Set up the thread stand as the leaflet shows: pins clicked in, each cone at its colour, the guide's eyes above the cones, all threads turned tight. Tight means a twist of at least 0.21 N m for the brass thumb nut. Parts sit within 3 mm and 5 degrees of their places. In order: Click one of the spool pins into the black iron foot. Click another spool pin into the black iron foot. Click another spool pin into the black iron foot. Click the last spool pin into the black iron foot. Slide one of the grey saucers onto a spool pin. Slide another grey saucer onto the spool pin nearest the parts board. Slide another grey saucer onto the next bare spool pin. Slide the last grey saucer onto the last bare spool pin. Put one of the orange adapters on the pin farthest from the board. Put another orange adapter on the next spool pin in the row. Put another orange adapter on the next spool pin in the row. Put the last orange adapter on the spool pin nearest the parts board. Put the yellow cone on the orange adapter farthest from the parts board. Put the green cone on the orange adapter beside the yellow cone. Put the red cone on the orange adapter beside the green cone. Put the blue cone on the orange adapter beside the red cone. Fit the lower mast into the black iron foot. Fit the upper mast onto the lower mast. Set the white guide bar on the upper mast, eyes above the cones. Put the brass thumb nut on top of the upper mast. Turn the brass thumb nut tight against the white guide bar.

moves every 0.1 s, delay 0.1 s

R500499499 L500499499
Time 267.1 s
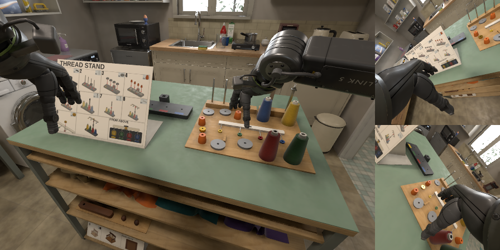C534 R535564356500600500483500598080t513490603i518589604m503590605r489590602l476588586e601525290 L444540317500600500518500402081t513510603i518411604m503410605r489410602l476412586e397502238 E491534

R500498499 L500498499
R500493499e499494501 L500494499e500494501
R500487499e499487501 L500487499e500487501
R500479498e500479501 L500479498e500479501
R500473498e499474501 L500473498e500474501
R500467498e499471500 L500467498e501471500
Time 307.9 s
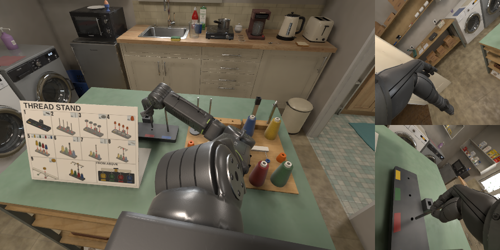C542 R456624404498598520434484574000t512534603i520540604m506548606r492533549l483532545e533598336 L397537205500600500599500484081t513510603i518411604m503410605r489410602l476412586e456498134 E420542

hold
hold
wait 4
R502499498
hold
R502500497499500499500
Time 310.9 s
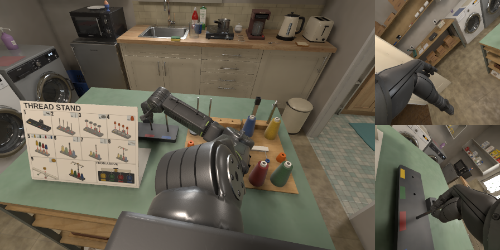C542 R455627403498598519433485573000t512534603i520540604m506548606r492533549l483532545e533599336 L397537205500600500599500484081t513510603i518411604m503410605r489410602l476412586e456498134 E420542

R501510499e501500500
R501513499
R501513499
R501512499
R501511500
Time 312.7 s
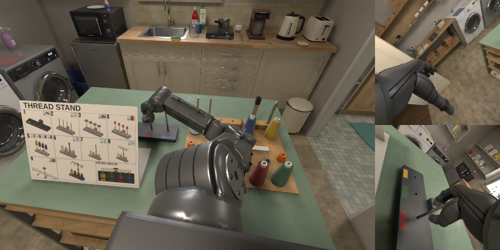C542 R455627402498598518428486568022t513522604i520557605m505557605r492533554l482532549e535597337 L397536205500600500599500484081t513510603i518411604m503410605r489410602l476412586e456498134 E420542

R502473500500477500500
R504473502500477500500
R508476504500479500500
R517479510500484501500
R527484517500489501500
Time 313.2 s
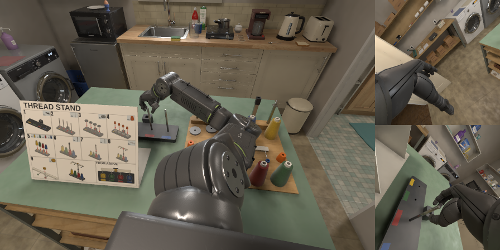C542 R456616403492598517410486542022t513522604i519557605m505557605r491534555l482533550e537590341 L397536205500600500599500484081t513510603i518411604m503410605r489410602l476412586e456498134 E420542

R539490527500495501500
R549494534500500501500
R555497538500504501500
R558499539500505500500
R559499538501506500500
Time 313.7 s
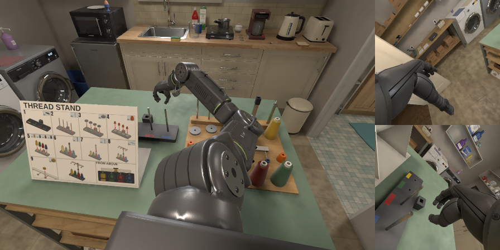C542 R471612415489598515408484535022t513522604i519557605m505557605r491534555l482533550e537588341 L397536205500600500599500484081t513510603i518411604m503410605r489410602l476412586e456498134 E420542

R561499535501506499500
R564500530501506499500e501486507
R566500526500506499500e502482507
R566502521500506500500
R565505516500506500500
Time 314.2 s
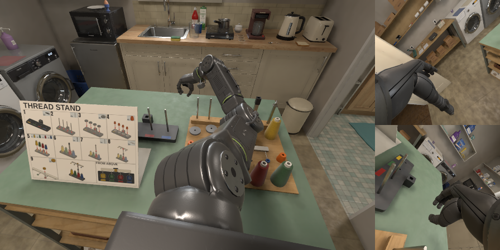C542 R497612430490598516410484541022t513522604i519557605m505557605r491534555l482533550e537583344 L397536204500600500599500484081t513510603i518411604m503410605r489410602l476412586e456498133 E420542

R560514506501506499500
R555523496501506499500
R546530486500506499500
R537532481500505499500
R526527482
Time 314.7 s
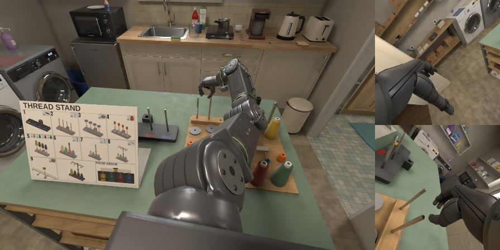C542 R521618433490598517414483548022t513522604i519557605m505557605r491534555l482533550e540581343 L397536204500600500599500484081t513510603i518411604m503410605r489410602l476412586e456498133 E420542

R517519486500502500500
R508510492
R503504496500501500500
hold
hold
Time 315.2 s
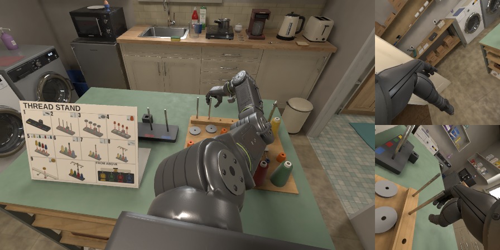C542 R528626428491598518416483551022t513522604i519557605m505557605r491534555l482533550e544587338 L397536204500600500599500484081t513510603i518411604m503410605r489410602l476412586e456498134 E420542

hold
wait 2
R499500496
R498501494
R495503489
R493504486
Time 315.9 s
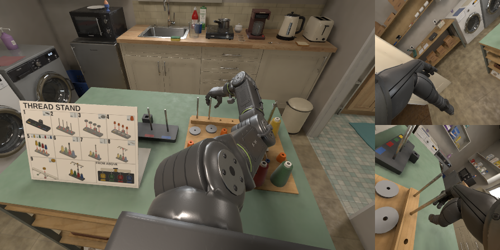C542 R528627427491598518416483551022t513522604i519557605m505557605r491534555l482533550e544588337 L397536204500600500599500484081t513510603i518411604m503410605r489410602l476412586e456498134 E420542

R492506485
R493507487
R495507491
R498506495
hold
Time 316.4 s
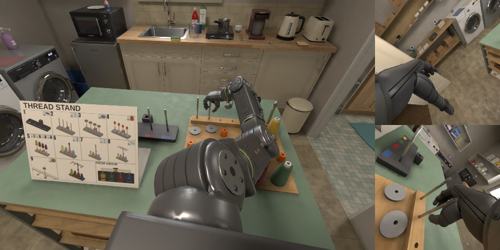C542 R525630422492598518416483551022t513522604i519557605m505557605r491534555l482533550e547593331 L397536205500600500599500484081t513510603i518411604m503410605r489410602l476412586e456498134 E420542

hold
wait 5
Rt500504500i500495500m500496500
hold
Ri500495500m500496500
Rt500503500i500495500m500496500
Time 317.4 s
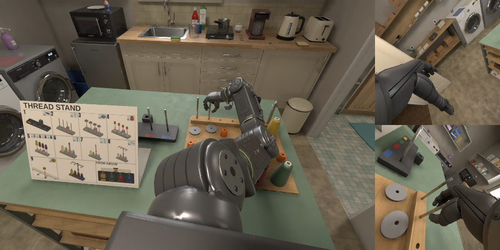C542 R525630422491598518416483551016t513525604i520554605m505554605r491534555l482533550e547593331 L397536205500600500599500484081t513510603i518411604m503410605r489410602l476412586e456498134 E420542

Rt499503500i500495500m500496500
Rt499503500i500495500m500496500
Rt500503500i500494500m500496500
Rt500504500i500494500m500496500
Rt500504500m500495500
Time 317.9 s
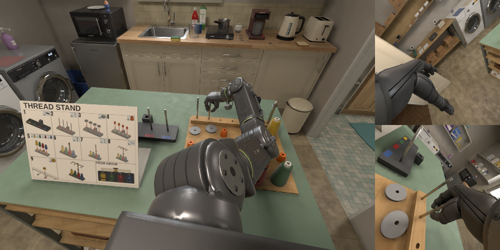C542 R525630422491598518416483551006t512529604i520547606m505548605r491534555l482533550e547593331 L397536205500600500599500484081t513510603i518411604m503410605r489410602l476412586e456498134 E420542

Rt500504500i500499499m501500500
Rm500501500
Rt500503498i499495498m500497498
Rt501507497i498492498m499494497r500500498l500500498
Rt501510496i498491497m499492496
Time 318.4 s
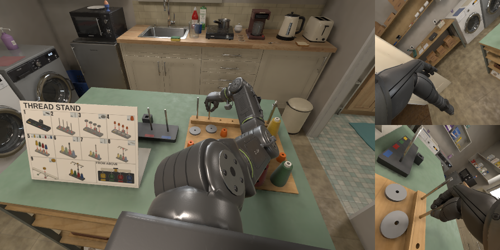C542 R525630422491598518416483551001t513532604i520544605m505547605r491534555l482533550e547593331 L397536205500600500599500484081t513510603i518411604m503410605r489410602l476412586e456498134 E420542

Rm500493497r500500498l501500498
Ri499495498r500500498l501500498
Rt501510497i500499500r500500498
Ri500501501m499495498l501499499
Rl501499499
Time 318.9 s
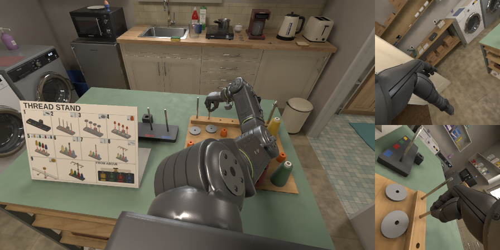C542 R525630422491598518416483551000t513533604i519538604m506546605r492534552l483533547e547593331 L397536205500600500599500484081t513510603i518411604m503410605r489410602l476412586e456498134 E420542

Ri499499499m499494497
Rt501508497
hold
hold
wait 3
R500497500
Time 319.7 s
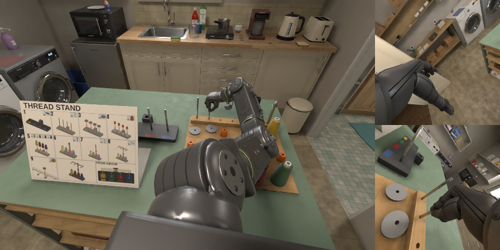C542 R525630422491598518416483551000t512533604i519538604m505546605r492534551l483532546e547593331 L397536205500600500599500484081t513510603i518411604m503410605r489410602l476412586e456498134 E420542

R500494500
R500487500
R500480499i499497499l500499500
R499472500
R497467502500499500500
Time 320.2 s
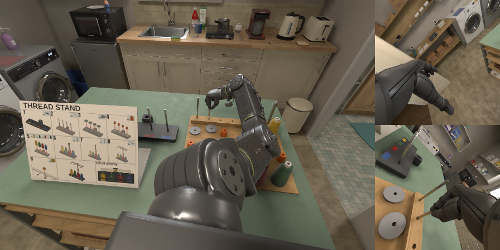C542 R525626422491598518416483551000t512534604i519538604m505546605r492534551l483532546e547592331 L397536204500600500599500484081t513510603i518411604m503410605r489410602l476412586e456498133 E420542

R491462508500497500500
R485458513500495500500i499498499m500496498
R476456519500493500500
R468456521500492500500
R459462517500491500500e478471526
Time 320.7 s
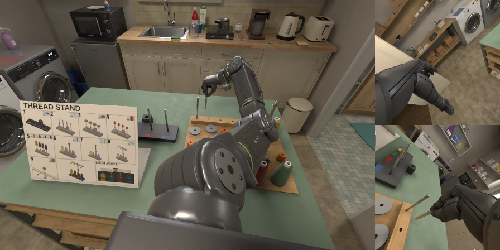C542 R519610427490598517413483546000t511534604i519539604m505547606r492534551l482531546e546584338 L397536205500600500599500484081t513510603i518411604m503410605r489410602l476412586e456498134 E420542

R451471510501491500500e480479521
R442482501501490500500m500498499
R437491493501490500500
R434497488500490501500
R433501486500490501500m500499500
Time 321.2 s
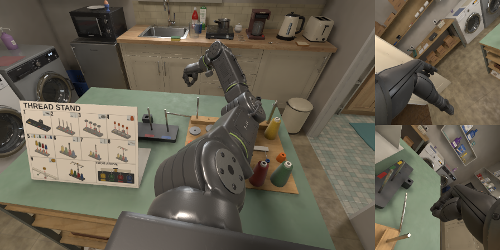C542 R496601430488598516407484533000t511535603i519538604m505545605r492534551l482531546e537576346 L397536204500600500599500484081t513510603i518411604m503410605r489410602l476412586e456498133 E420542

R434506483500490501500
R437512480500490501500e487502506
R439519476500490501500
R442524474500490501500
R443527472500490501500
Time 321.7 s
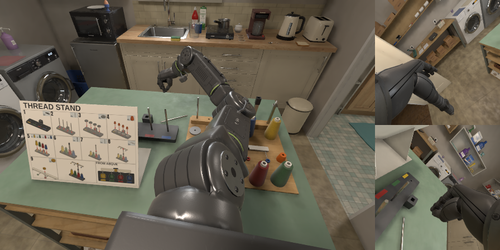C542 R469605422486598514403484520000t511535603i519539604m505544605r492534551l482531546e531578349 L397536204500600500599500484081t513510603i518411604m503410605r489410602l476412586e456498133 E420542

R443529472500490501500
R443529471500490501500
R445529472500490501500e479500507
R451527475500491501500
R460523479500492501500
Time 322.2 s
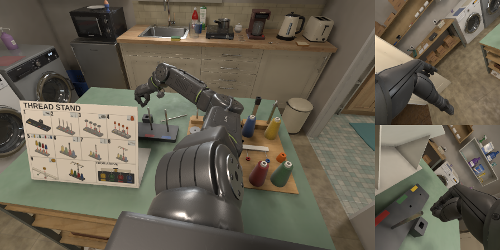C542 R445618410485598512401484506000t511535603i519539604m505544605r492534551l482531546e524580350 L397536204500600500599500484081t513510603i518411604m503410605r489410602l476412586e456498133 E420542

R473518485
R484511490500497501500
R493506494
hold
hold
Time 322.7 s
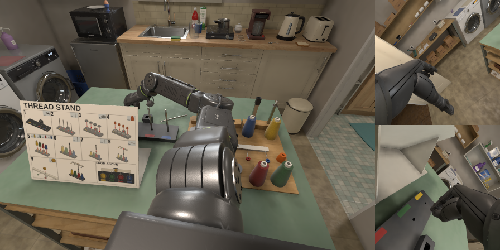C542 R436624406484598511401484500000t511535603i519539604m505544605r492534551l482531546e519580352 L397537204500600500599500484081t513510603i518411604m503410605r489410602l476412586e456498133 E420542

hold
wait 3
R506499502t502493501i502510501m501506500r500500504l500501502
R512499506500501500500t502487502i502517502m501512501
R523499513500503500500t501487501i501514501
R534499520500505500500i500510500l500500501
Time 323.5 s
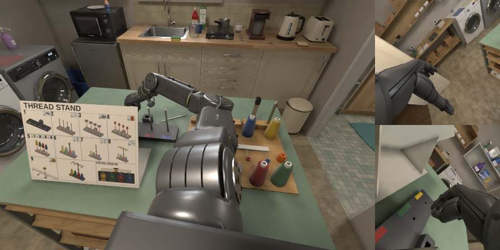C542 R437624407483598511401483500004t512531604i520546606m505550605r492534554l482532548e519580352 L397537204500600500599500484081t513510603i518411604m503410605r489410602l476412586e456498133 E420542

R544499528500507500500l500500501
R551499532500508500500
R554499535500509500500
R556499535501509499500l500501501
R557499533501509499500
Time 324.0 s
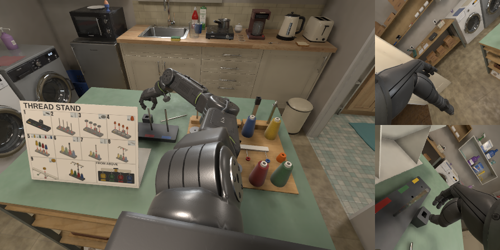C542 R454624418484598512402482509021t512522604i520556606m506556606r492534555l482532549e522581350 L397536204500600500599500484081t513510603i518411604m503410605r489410602l476412586e456498133 E420542

R559499531501509499500
R560499527500509499500
R562499523500509499500
R563499520500509499500
R563499517500509500500
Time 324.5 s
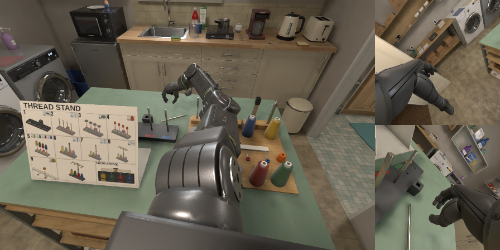C542 R478624432486598514404483522021t512522604i520556606m506556606r492534555l482533550e522578351 L397537204500600500599500484081t513510603i518411604m503410605r489410602l476412586e456499133 E420542

R561501508500509500500
R558503499500509499500
R553505488500509498500e551513479
R547504481501508499500e559517472
R535502480501506499500
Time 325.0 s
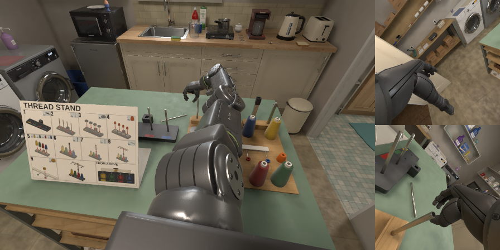C542 R503626435487598515407483534021t512522604i520556606m506556606r492534555l482533550e527575351 L397537204500600500599500484081t513510603i518411604m503410605r489410602l476412586e456499133 E420542

R524500483501504500500
R512500490
hold
hold
hold
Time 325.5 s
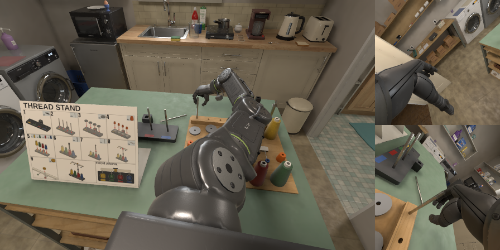C542 R513626430489598517410483539021t512522604i520556606m506556606r492534555l482533550e541579343 L397536204500600500599500484081t513510603i518411604m503410605r489410602l476412586e456498134 E420542

hold
hold
hold
hold
hold
R499500496
